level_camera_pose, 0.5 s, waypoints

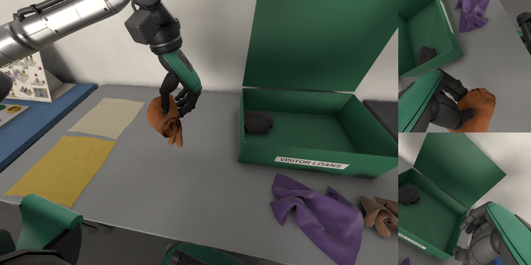R 409 110 182, 2 100 9, 17 -9 98, 32, tips 15 23 124, 21 70 126, 4 70 125, -12 71 122, -27 73 109. L -75 234 284, -47 88 -4, -88 -47 -4, 9, tips 17 -33 125, 22 -58 125, 4 -56 125, -13 -52 122, -28 -52 109. Base. Head 19 40. Camera 479, -3 74 67, 100 5 0
R602527295502600509517491598032t500500500i500500500m500500500r500500500l500500500 L481558321453588496412453496009t500500500i500500500m500500500r500500500l500500500 B500500500 E500500

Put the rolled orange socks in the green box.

R602527295502600509517491598031 L531559332459591506410458512000t501478492i499511496m500507497r500501500
